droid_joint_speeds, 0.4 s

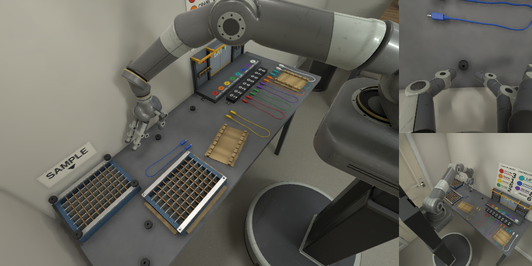R joints -21 71 -4 58 -9 59 -83, 732 237 866, 0 3 -100, 13 99 3, 36, tips 0 -31 176, 30 122 160, 0 28 178, -30 117 164. Torso joints 884. Base. Camera 165 565 1556, 43 -47 -77, -79 -61 -7

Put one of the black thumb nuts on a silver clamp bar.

[-0.02, 0.03, -0.04, 0.00, 0.06, -0.04, 0.21, 0.76, 0.000, 0.000, 0.000, 0.000, 0.000, 0.000, 0.000, 0.000, 0.000, 0.000, 0.006, -0.003, 0.000, 0.000, 0.000, 0.000]
